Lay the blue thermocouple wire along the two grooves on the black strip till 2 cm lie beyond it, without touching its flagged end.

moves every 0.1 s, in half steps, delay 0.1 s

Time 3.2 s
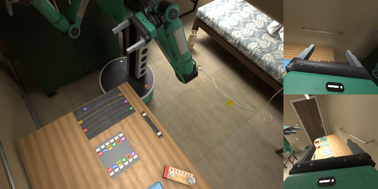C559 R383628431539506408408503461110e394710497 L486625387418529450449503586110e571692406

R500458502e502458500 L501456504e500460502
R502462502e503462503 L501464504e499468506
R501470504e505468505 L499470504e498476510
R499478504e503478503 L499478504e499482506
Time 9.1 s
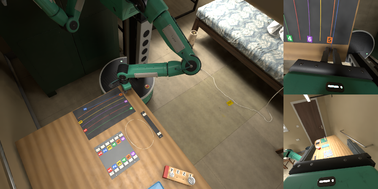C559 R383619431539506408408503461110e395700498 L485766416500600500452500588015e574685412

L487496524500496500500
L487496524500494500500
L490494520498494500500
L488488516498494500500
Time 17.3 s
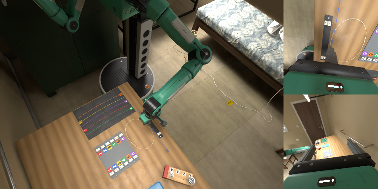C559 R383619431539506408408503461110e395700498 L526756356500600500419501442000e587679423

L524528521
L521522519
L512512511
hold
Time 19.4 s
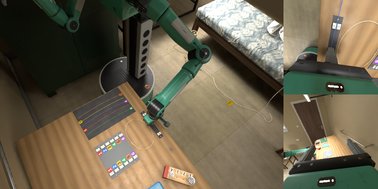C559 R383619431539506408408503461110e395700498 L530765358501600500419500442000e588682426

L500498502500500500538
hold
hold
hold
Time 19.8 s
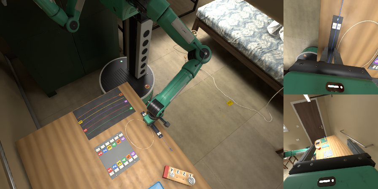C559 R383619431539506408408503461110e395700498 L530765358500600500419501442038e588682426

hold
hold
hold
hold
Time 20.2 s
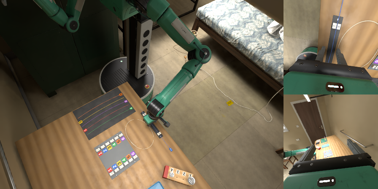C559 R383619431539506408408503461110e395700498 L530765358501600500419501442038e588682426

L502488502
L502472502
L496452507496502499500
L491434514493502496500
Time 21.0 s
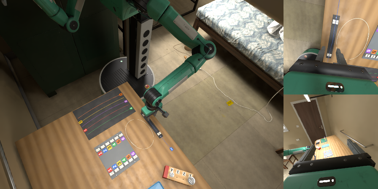C559 R383619431539506408408503461110e395700498 L525745365508599488418500442038e593675429

L477446532484500488500
L485460523490500490500
L493476515493500494500
L496488507
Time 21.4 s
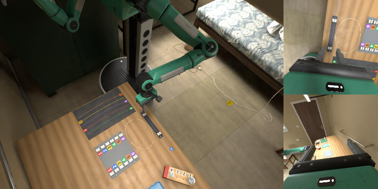C559 R383619431539506408408503461110e395700498 L521735370516596478418500442038e593673428

L499496506500500500500
hold
hold
hold
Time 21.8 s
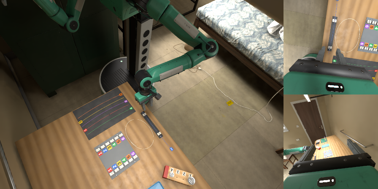C559 R383619431539506408408503461110e395700498 L521735371516596477419500442038e593673428

hold
hold
hold
hold
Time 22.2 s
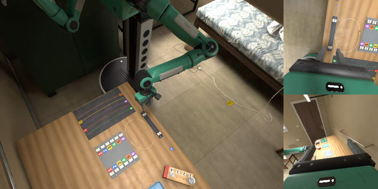C559 R383619431539506408408503461110e395700498 L521735371516596478418500442038e593673428

hold
hold
hold
hold
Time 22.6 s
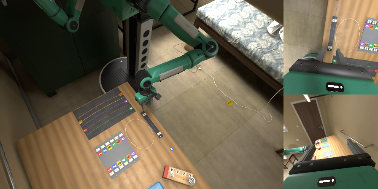C559 R383619431539506408408503461110e395700498 L521735371516596478418500442038e593673428

done
